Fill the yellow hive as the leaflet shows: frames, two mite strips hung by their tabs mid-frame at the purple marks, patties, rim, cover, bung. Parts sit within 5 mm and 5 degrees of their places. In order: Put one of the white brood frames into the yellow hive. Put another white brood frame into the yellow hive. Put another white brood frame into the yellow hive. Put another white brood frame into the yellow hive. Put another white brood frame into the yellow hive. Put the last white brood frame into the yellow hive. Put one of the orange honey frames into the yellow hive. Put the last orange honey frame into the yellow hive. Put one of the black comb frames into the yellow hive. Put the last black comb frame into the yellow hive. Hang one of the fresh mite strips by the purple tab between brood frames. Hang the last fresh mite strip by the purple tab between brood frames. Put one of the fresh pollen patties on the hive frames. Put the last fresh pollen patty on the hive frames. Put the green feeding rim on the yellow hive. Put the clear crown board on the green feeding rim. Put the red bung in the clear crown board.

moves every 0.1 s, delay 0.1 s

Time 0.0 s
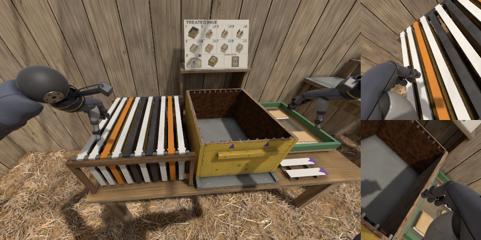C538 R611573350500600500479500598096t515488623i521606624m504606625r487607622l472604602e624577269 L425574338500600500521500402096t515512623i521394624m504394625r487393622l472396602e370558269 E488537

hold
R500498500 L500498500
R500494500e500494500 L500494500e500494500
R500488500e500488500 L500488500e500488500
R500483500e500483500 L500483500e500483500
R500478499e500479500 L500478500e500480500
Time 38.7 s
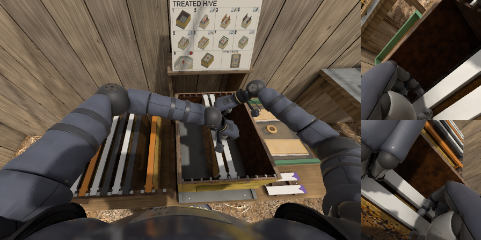C555 R543637355498599514400499495015t514526623i515567624m507545563r490543555l478542551e606588284 L545637320498599514400499496012t516471623i516434625m506455563r490457556l478458551e444568316 E500554

R492473502500502499500i500503501 L489473501500501499500t499503500
R484479506500504499500t500499501i500498501m500499504r500498504l500499503 L478479506500504500500t500502501i500499500m500501504r500502504l500501503
R473489510499506500500i500496500m500498507 L465489510500507500500t500500501i500498500m500501506r500501503e466485502
R464496513499508500500i500497500m499498507r500498507l501498506 L454496514499508500500m500500505r500502507l501502506
R460499515500510500500m499500503r500500504l501499503 L448499515499509500500m500500502r500500504
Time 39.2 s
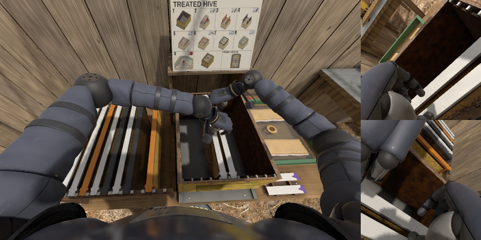C555 R534627358500599514400500503016t514525624i515569625m507543568r490541559l478541554e603586289 L533627324500599515400500503016t515475624i516433625m506456567r490458559l478459554e434562318 E500554

R458500515501510500500m500500502r500500504l500500503 L446500515499510500500i499499500m500500502r500500504l500500503
R459500514501510500500m500500502l500500502 L447500516500510500500m500500502r500500502l500500502
R459499514501510500500r500500502 L448500517500510501500m500500502r500500502
R459499514500510500500m500500502r500500502l501500501e472499519 L447500517500510501500m500500502e460503485
R459500514500509500500l501500501 L447500517499510500500m500500502r500501501l501500501e463504483
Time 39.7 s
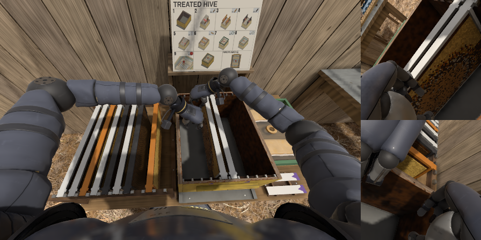C555 R513627366503599513402500521015t514525624i515568626m506542572r490541565l478540558e590588298 L505627332503599514402500521016t515475624i515431625m506456570r490459565l478461559e409561313 E500554

R459499514501509500500m500501502r500499501 L447500517499510500500m500500502e466505482
R458499513501510500500 L448500517500510501500m500500502r500501501e470505482
R459500513500510500500l500499501 L448501517500510501500m500500502e476505484
R459500513501510500500 L448500518500510500500e480502486
R459500513501509500500 L448500518500510500500
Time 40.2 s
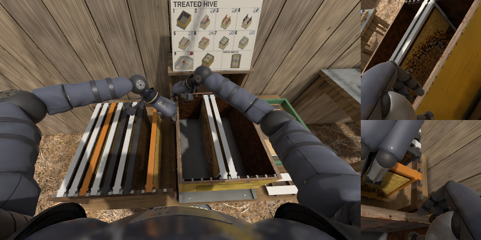C555 R491627373506599512408500538016t514525624i515568626m506543574r490540566l479539559e572587307 L477627341505599513407500538016t515475624i515431625m507456573r490460566l479461559e392563304 E500554

R461500511501509500500 L451500517500509501500
R466499510501508500500 L457500515500508501500
R475500507501506500500 L470499511500506501500
R485500505500504500500 L481500507500504501500
R494499502 L492500503
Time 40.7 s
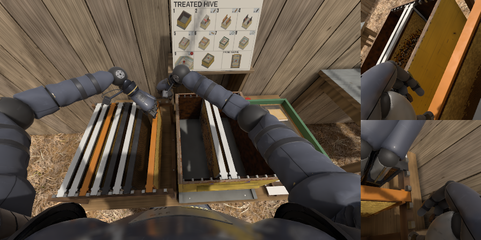C555 R473627378508599512414501551016t514525624i515568626m506543574r490540566l478539560e553585312 L455627349507599512414500551016t515475624i515431625m507456574r490460566l479461559e385564298 E500554

hold
hold
hold
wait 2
R500501501 L501500501
R501501502
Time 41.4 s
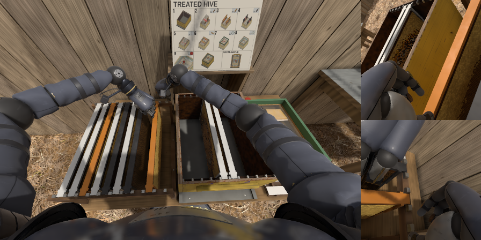C555 R472627379508599512414500552016t514525624i515568626m506543574r490540566l478539560e551584312 L454627349507599512414499551016t515475624i515431625m507456574r490460566l479461559e385564298 E500554

L501500501
hold
hold
hold
B500500505
B500500516
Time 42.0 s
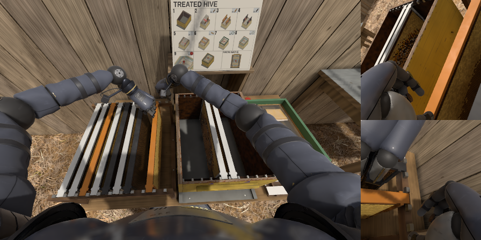C555 R472627379507599512414500552016t514525624i515568626m506543574r490540566l478539560e551584312 L454627350507599512414499551016t515475624i515431625m507456574r490460566l479461559e385564299 E500554

B500500531
R498500499 L498500499 B500500545
R497500499 B500500556
L498500499 B500500564
B500500570
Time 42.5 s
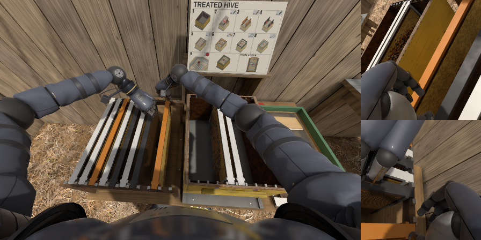C555 R472628379507599511414500552016t514525624i515568626m506543574r490540566l478539560e551584312 L454627349506599512414499551016t515475624i515431625m507456574r490460566l479461559e385564298 E500554

R499499499 B500500574
B500500576
B500500574
B500500570
R501500500 B500500563
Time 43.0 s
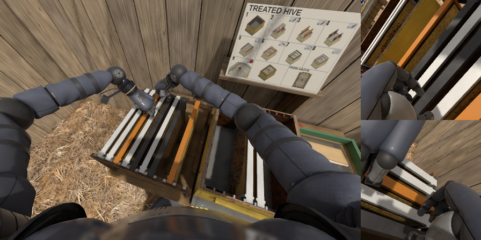C555 R472628379508599512414501552016t514525624i515568626m506543574r490540566l478539560e550584312 L454628349507599512414499551016t515475624i515431625m507456574r490460566l479461559e385564298 E500554

B500500554
R502500500 B500500542
B500500530
B500500516
R503500501 L502500501
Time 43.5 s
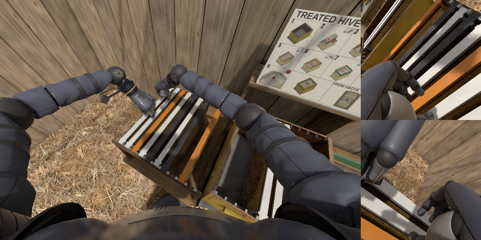C555 R472628379508599512414501552016t514525624i515568626m506543574r490540566l478539560e551584312 L454628349507599512414500551016t515475624i515431625m507456574r490460566l479461559e385564298 E500554

hold
hold
hold
R499499499
hold
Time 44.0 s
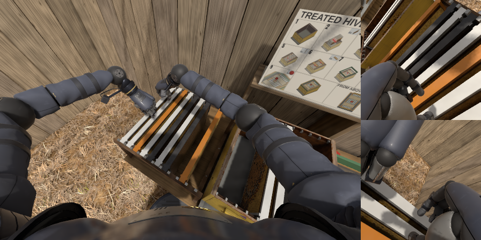C555 R472628380508599512414500552016t514525624i515568626m506543574r490540566l478539560e551584312 L454628350507599512414499551016t515475624i515431625m507456574r490460566l479461559e385565298 E500554

hold
hold
R500504500 L500504500
R500508499 L500508500
R500515499 L500514500
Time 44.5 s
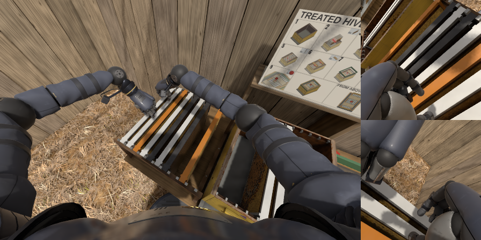C555 R472629379508599512414501552016t514525624i515568626m506543574r490540566l478539560e551585312 L454629350507599512414499551016t515475624i515431625m507456574r490460566l479461559e385565299 E500554

R501518499 L500518500
R500517499 L500517499
R500511499 L501511499
R500505500 L501505500
hold
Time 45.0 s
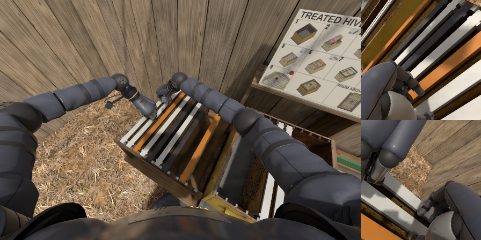C555 R473636379508599512414501552016t514525624i515568626m506543574r490540566l478539560e550588310 L454636349507599512414500551016t515475624i515431625m507456574r490460566l479461559e387569298 E500554

L500500500
hold
R500501499 L500501499
R499506499 L500506499
R499511500 L499511499
R499514501 L499513499
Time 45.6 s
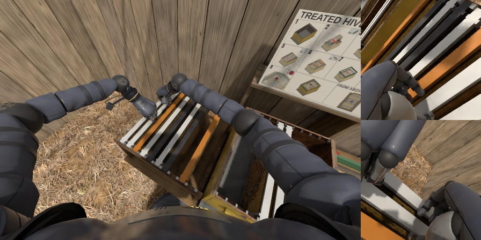C555 R472638379508599512414501552016t514525624i515568626m506543574r490540566l478539560e550589310 L454638349507599512414499551016t515475624i515431625m507456574r490460566l479461559e387569299 E500554

R500512501 L499512499
R501508499t501499501 L500508499
Lt500502501i500498501
Rt501497501i500502500 Lt500499500i500501500
Ri500496500 Lt501490498i501508498m500500498r500500498l500500498
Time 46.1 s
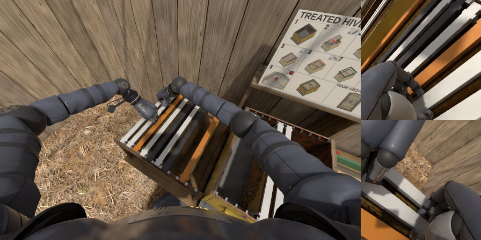C555 R472641379507599512414500552011t514528624i515567625m506543574r490540566l478539560e548590309 L454641349507599513414499551012t515473624i515434625m507456574r490460566l479461559e388572299 E500554

Rt501497500 Lt503476492i504521492m500500497r500500497
Rt501500500i500499500 Lt505463483i507534483m500500497r500500497l500500497
R501503500t502517496i502485495m500501499r500500498l501501499 Lt505461481i507537481m500500497r500500497
Rt504532487i505470486m500500497r500500497l501500497 Lt505460480i507538480m500500497r500500497l501499498
Rt506541479i508460478m500500497r500500497l501500497 Lm500500497r500500497l501499498
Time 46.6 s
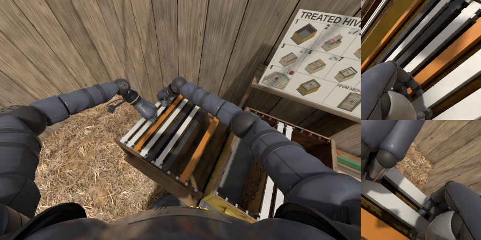C555 R472642379508599512414500552009t515530624i515565625m507544573r490540565l479539559e548590309 L454642349507599513414499551008t515470623i516437624m507456569r490460562l479461556e388572298 E500554

Rm500500497r500500497l501500497 Lm500500497r500499497l501499498
Rt505540479i506460477m500500497r500500497 Lm500500497r500499497l500500498
Rm500500497r500500497l500500498
Rm500500497r500500497l500500498 Lm500500497r500499498l500500498
hold
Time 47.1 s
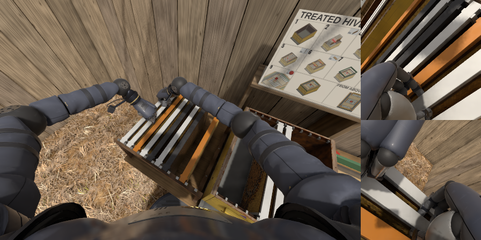C555 R472642379507599512414500552007t515532623i516564625m507543568r490540560l479539555e548590309 L454642349507599513414499551008t515469623i516436624m507456565r490459558l479460553e388572298 E500554

R500501500m500500497r500501497l500501498 L500501500
R500497500 L500497500t506461480m500499499r500499499l500499499
R500492500 L501492499e498493501
R500483500m500501498r500501499l500501499 L501483499e496489500
R500472500 L501472499e495486500
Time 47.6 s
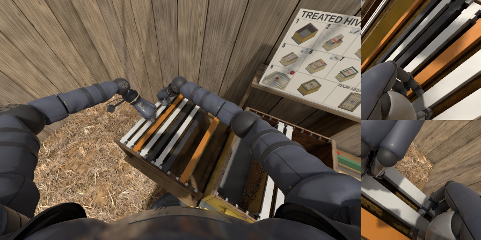C555 R472641378508599511414501552007t515532623i516565625m507544564r490541557l478540552e549590308 L454640348506599512414499551008t515469623i516436624m507455562r490458556l478459551e388570298 E500554

R500460499 L501462498e494484499
R500451498r500501499l500501499 L501453497e494481500
R500447499 L500448499e494478500
R499447499 L500448499e495478500
R499447499 L501448498e496478500
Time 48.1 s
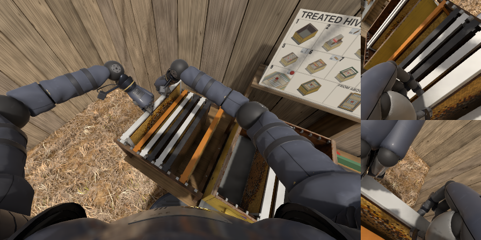C555 R472620379508599511414501552008t515531623i516564625m507544563r490542556l478542551e551583312 L454620349507599512414499551008t515469623i516436624m507455562r490458556l478459551e384562297 E500554

R500447499 L501448498e498478501
R500447499 L501448498e499481500
R500447499 L501448498e500480501
R500448498 L501449497e502477501
R501450497 L501451497e502480501
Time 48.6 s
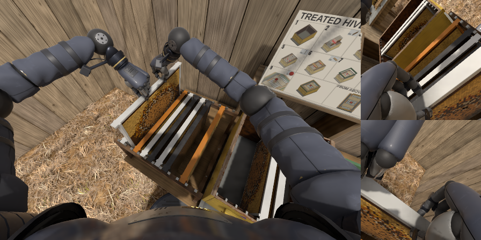C555 R472594379507599512414500552008t515532623i516564625m507544563r490542556l478542551e551570316 L454594349507599512414499551008t516469623i515436624m507455562r490458556l478459551e383552298 E500554

R505454496500499500500 L507454494500498500500e503483502
R510462493500497500500 L514462489500496500500e502483500
R518475486500493500500 L525475481500494500500e501486499
R526484480500491500500 L535484475500491500500i508539478r499499500
R531489477500489500500 L544490471500489500500
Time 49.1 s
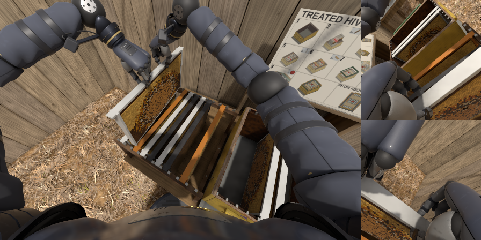C555 R477575375507599512411500545008t515531624i516564625m507544563r490542556l478542551e553560318 L462575344506599513411500545008t516469623i515436624m507455562r490458556l478459551e385542298 E500554

R533493474500488500500 L548494468500488500500
R533494473500487500500 L549494467501487500500e510487506
R533495473499487500500 L546494468501487499500e513483507
R529495476499489500500 L541495472500489499500e515483508
R523495480500491500500 L534496477500491499500e517485508
